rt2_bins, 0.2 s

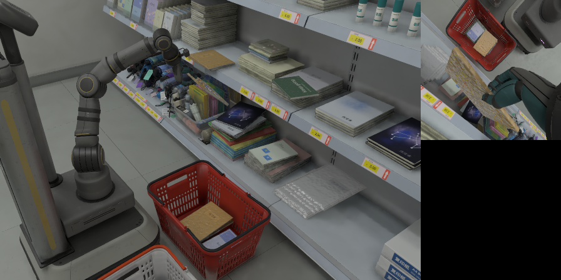R 523 -31 727, 89 -6 -45, -45 3 -89, 4, tips 14 33 103, 17 51 105, 3 50 105. Base. Camera -280 -1179 1378, 51 66 -56, 79 -61 0

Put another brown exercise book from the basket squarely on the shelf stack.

0 128 129 129 128 127 130 255 128 128 128 128 128 128 128 128 128 128 128 128
